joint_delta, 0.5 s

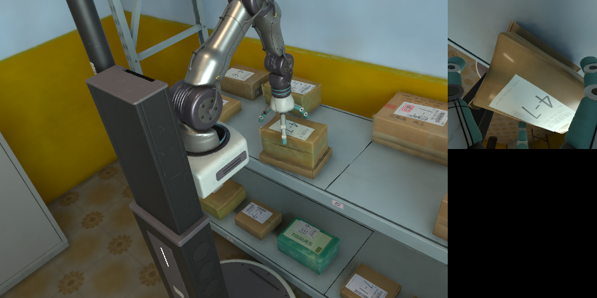R joints 1 46 121 13 80, 380 -6 119, 0 0 -100, 14 -99 0, 119, tips 0 -85 113, 74 43 113, -74 43 113. Torso joints 679. Camera -415 -660 845, 50 62 -60, 69 -71 -15

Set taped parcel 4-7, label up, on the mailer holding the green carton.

R499459505535501500t500501500i499500500m501499501
